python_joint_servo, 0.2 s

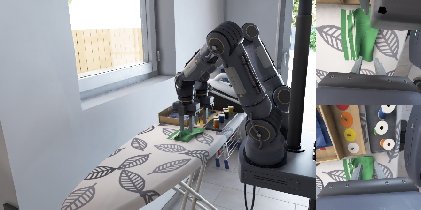R joints -33 34 9 103 -24 59 -30, 374 20 975, 1 0 -100, -100 6 -1, 35. L joints -4 20 15 113 -29 58 -58, 390 146 973, 0 0 -100, -100 7 0, 35. Torso joints 510. Base. Camera -86 1187 1399, 49 -83 -26, -87 -50 -5
right.servo_j([-0.569, 0.595, 0.157, 1.800, -0.422, 1.022, -0.530])
right.gripper.move(0.035)
left.servo_j([-0.068, 0.353, 0.268, 1.968, -0.500, 1.013, -1.004])
left.gripper.move(0.035)
torso.move(0.510)
base.move(0.000, 0.000, 0.000)

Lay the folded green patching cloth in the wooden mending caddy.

right.servo_j([-0.582, 0.642, 0.141, 1.836, -0.442, 0.946, -0.478])
left.servo_j([-0.046, 0.379, 0.248, 2.023, -0.536, 0.925, -1.003])
